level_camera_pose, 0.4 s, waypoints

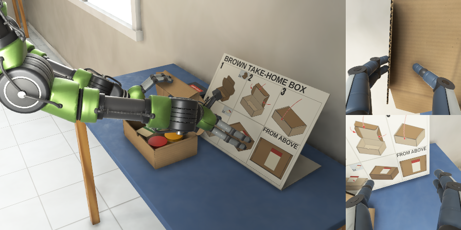R 155 547 893, 75 57 33, 40 0 -92, 126, tips 0 -73 145, 12 72 146, -12 72 146. L -20 528 1121, 94 -13 32, 11 99 7, 49, tips 0 28 144, 12 -38 147, -12 -38 147. Base. Camera 1528, -1 49 87, 100 1 0
R539637473575557533540500408126t500500500i500500500m500500500 L495632530594487532511599507049t500500500i500500500m500500500 B500500500

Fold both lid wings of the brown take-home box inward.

Rt500499500 L490625530594496533504600503050t500507501i500506499m500507499
